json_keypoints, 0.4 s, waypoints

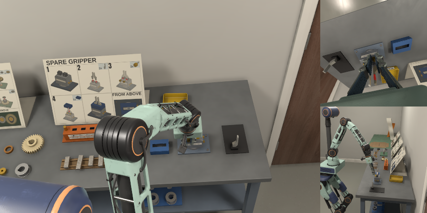R 516 -77 952, 30 3 -95, -11 99 0, 12. Camera -206 -157 2002, 64 15 -75, 11 -99 -10
{"arm": {"points": [479.8, -80.4, 1066.5, 517.8, -92.7, 952.3, 514.3, -60.9, 952.1]}}

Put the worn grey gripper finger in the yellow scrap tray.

{"arm": {"points": [478.9, -80.4, 1069.0, 517.6, -98.1, 954.8, 512.9, -55.6, 954.6]}}
